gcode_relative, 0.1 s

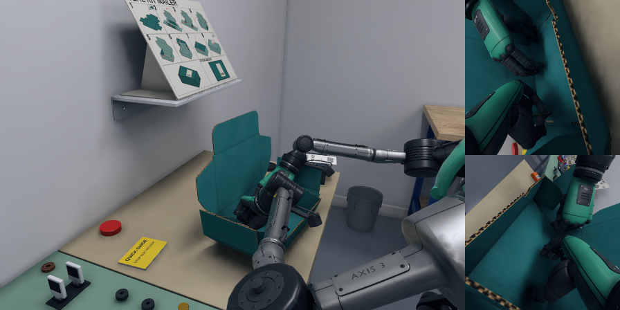R 534 -39 17, 25 6 -97, -11 99 3, 67, tips 11 5 124, 21 84 125, 4 89 125, -12 90 122, -28 92 108. L 515 106 24, 36 39 -84, -60 79 11, 0, tips 10 -36 108, 20 -49 107, 7 -45 58, -11 -43 54, -22 -42 51. Base. Camera 66 636 521, 63 -69 -37, -74 -68 1

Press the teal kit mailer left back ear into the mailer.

T1 G91 G1 X0.0 Y0.0 Z0.0 A0.0 B0.0 C0.0 S68.0
T2 G91 G1 X0.0 Y0.0 Z0.0 A0.0 B0.0 C0.0 S0.4
